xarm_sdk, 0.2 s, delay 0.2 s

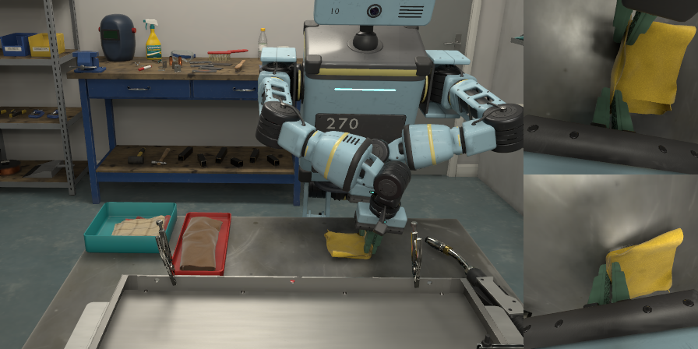R 479 -7 22, -25 -12 -96, 2 -99 12, 6. L 392 -7 21, 28 -11 -95, 0 -99 11, 5. Base. Camera 1638 -235 659, -93 -3 -36, -4 100 1
right.set_servo_cartesian([479.2, -7.4, 21.6, 173.1, 14.5, -0.6])
right.set_gripper_position(47)
left.set_servo_cartesian([391.5, -7.3, 21.1, 173.4, -16.1, 1.7])
left.set_gripper_position(41)
base.move(0.0, 0.0, 0.0)

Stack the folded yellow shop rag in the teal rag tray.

right.set_servo_cartesian([480.1, -17.0, 58.1, 173.3, 14.9, -0.6])
right.set_gripper_position(7)
left.set_servo_cartesian([391.8, -16.7, 57.2, 174.2, -15.9, 1.5])
left.set_gripper_position(34)
base.move(0.0, 0.1, 0.0)
